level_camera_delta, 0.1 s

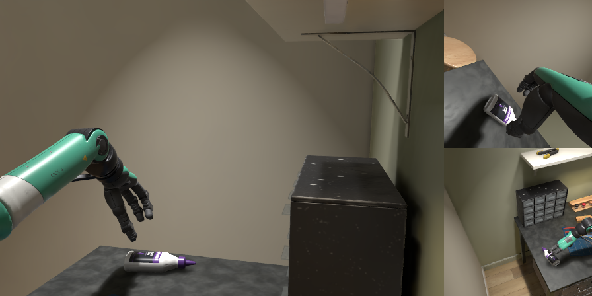R -207 327 987, 35 93 9, 6 -12 99, 86, tips 21 5 153, 30 111 154, 6 111 154. Camera 456, 0 14 99, 100 0 0

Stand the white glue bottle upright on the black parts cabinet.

R508522500499500500501t500500500i500500500m500500500
